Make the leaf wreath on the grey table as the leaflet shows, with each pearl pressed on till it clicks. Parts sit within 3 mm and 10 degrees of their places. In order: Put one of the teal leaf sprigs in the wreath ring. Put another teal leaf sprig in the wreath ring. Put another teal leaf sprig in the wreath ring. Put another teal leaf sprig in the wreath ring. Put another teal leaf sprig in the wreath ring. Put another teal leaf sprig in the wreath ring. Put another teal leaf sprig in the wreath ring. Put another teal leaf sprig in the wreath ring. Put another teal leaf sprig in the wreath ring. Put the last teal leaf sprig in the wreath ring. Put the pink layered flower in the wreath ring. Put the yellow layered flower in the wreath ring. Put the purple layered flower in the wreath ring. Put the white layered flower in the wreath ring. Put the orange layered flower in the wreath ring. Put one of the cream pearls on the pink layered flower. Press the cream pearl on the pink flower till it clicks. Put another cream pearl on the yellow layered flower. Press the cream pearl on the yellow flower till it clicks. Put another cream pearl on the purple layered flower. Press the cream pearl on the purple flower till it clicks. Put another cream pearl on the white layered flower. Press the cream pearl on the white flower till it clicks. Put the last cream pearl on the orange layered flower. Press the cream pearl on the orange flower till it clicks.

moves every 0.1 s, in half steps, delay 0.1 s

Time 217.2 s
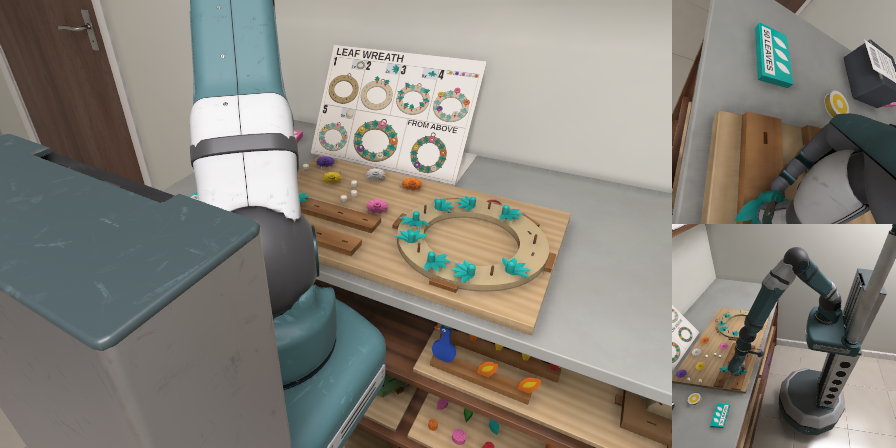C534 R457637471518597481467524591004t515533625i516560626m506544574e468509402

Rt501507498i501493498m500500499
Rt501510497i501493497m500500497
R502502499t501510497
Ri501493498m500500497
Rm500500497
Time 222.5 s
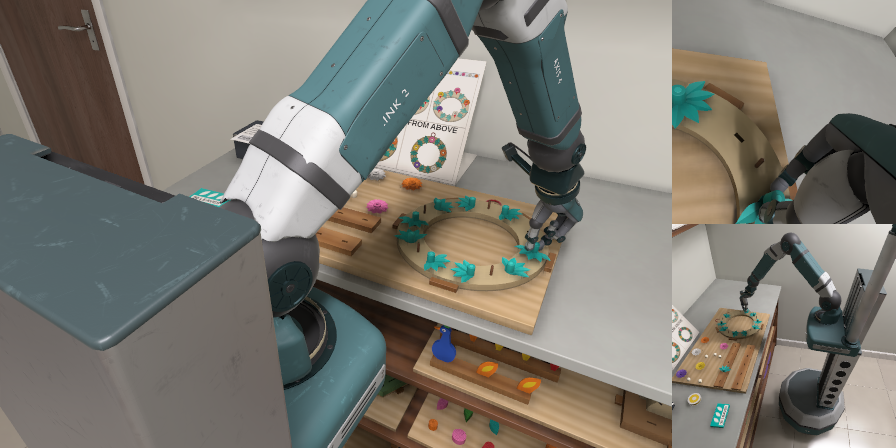C534 R584635432470595507592527529003t514534625i516559626m506544564e527513381

hold
Rm500500502
Rt501504499i501496499
Rt500501500i500499500m500500499
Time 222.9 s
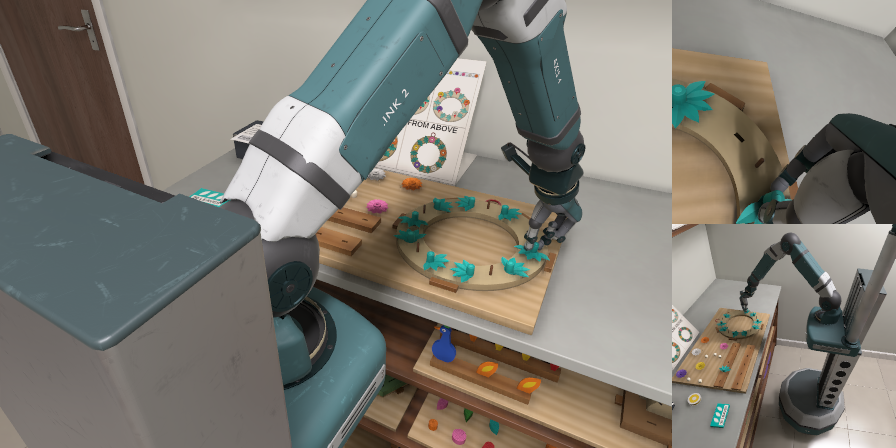C534 R584635432470595507592527529003t515533625i516559626m507544567e527513381

R500502500t500499500i500501500m500500499
Rt500497500i500503500
R502502499t500495500i499505500
Rt500491499i499509499m500500502
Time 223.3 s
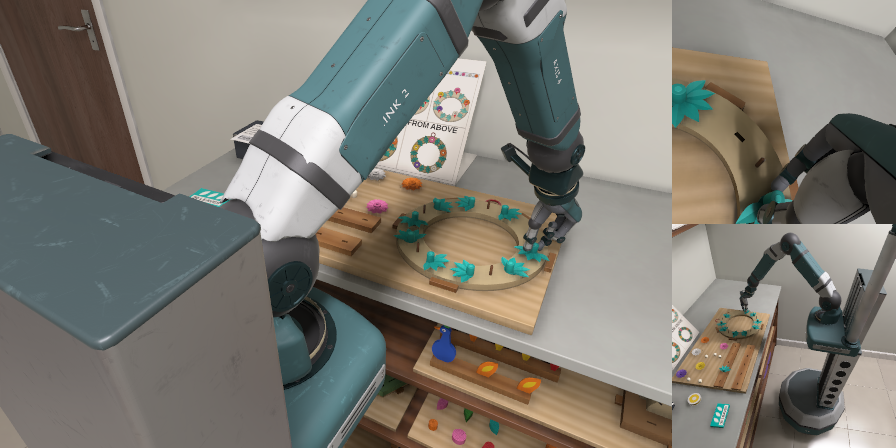C534 R584635432470595507592527529007t515531625i516562626m507544566e527513381

R502498499t500494499i499507499
R500488500t501497500i500504500m500498505
R497474499i500501500
R489462505500496500500m500499504
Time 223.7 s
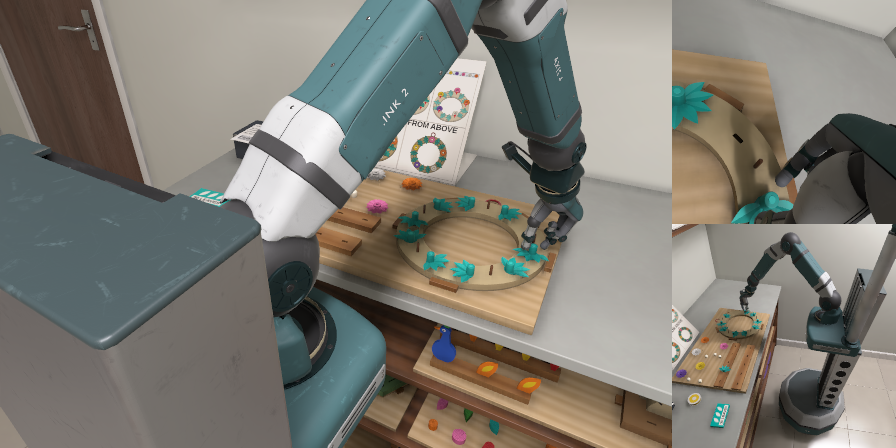C534 R584632432470595507592527530016t515525625i515569625m507542571e526511380

R475458514499490498500t500501500
R448472529496480498500m500500502
R418488543496470498500m500501502
R394496557495460496500
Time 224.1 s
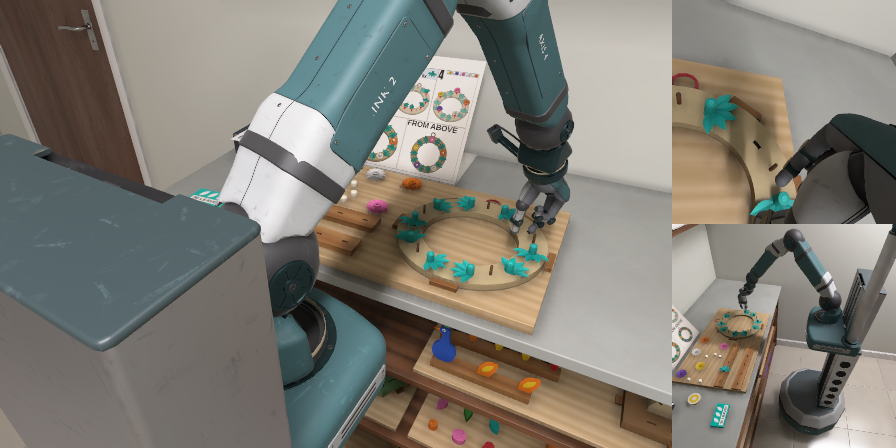C534 R571627439471596500586526544015t515525625i515569625m507543573e519506381

R379500564494454494500
R373500568496450493500
R369500571496448493500
R369500571496448493500
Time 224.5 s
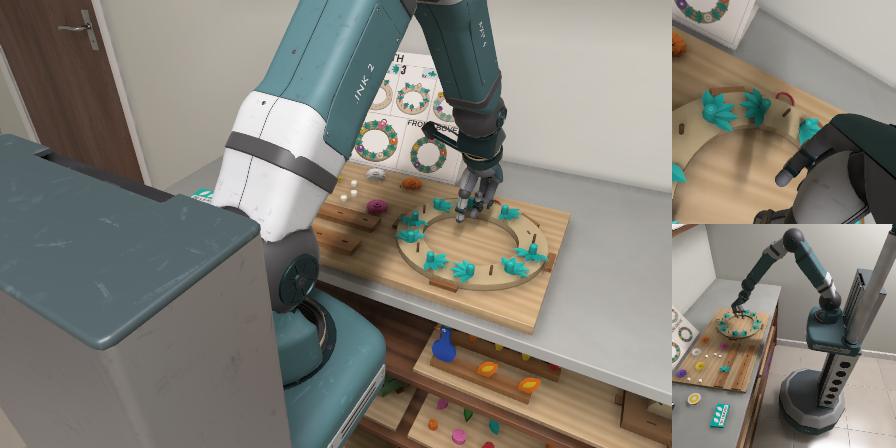C534 R549627451478597488568524569015t515525625i515569625m507543574e508504386

R367500570496450493500
R367500570496450493500
R366500568497448492500
R364500567497448492500
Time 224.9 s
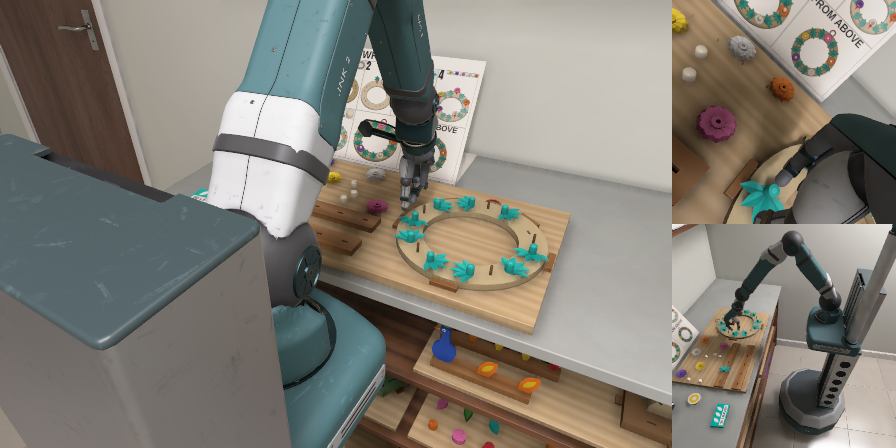C534 R523627464490597479539523589015t515525625i515569625m507543574e497504393

R363500568497450492500
R364500569498452494500
R364500567500452493500
R365500564500452493500
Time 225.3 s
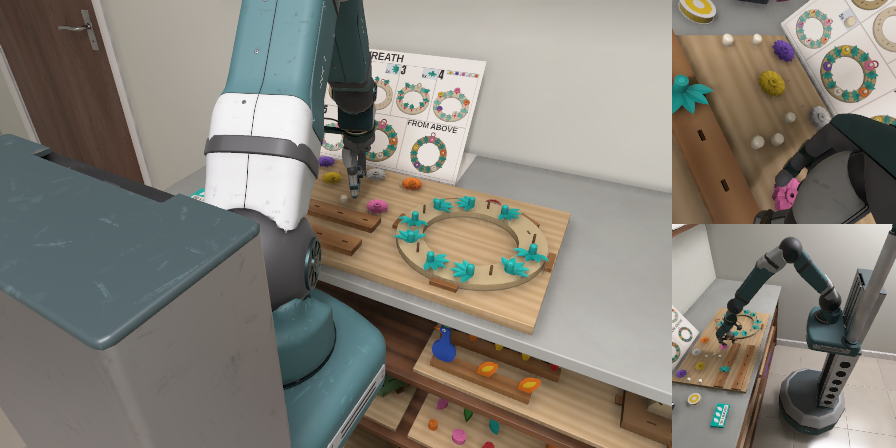C534 R493627480505597476502524597015t515525625i515569625m507543574e485507400

R370500561500454493500
R389500553501462494500
R415502538501472494500
R448510522501484497500
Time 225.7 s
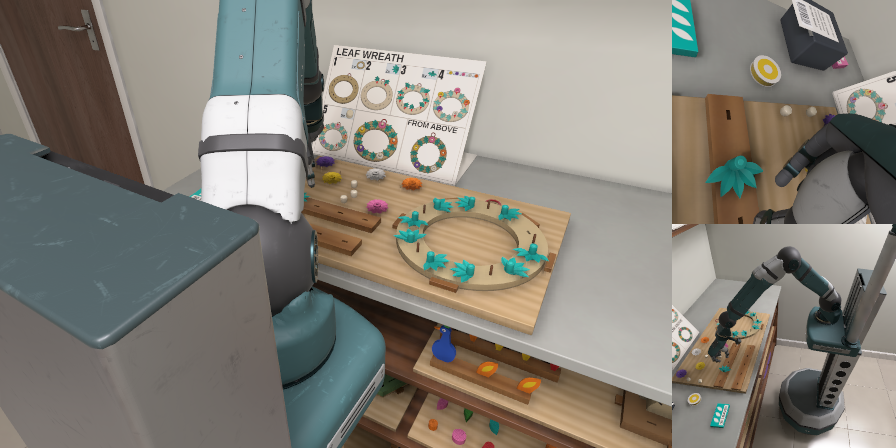C534 R474627489515596478480524595015t515525625i515569625m507543574e476512406

R476516511502494499500
R491516504
R494508502
R497504499500500500500
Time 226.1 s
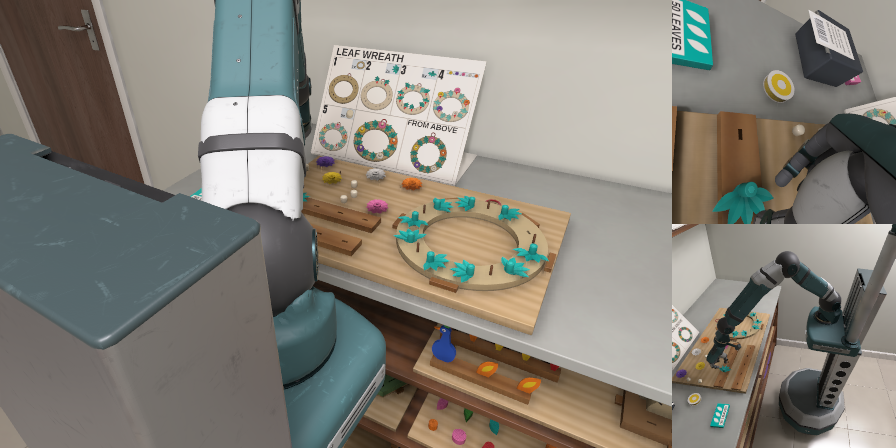C534 R471630490516597479477524594015t515525625i515569625m507543574e474514408

hold
hold
R500500500
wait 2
R493502497500498500500
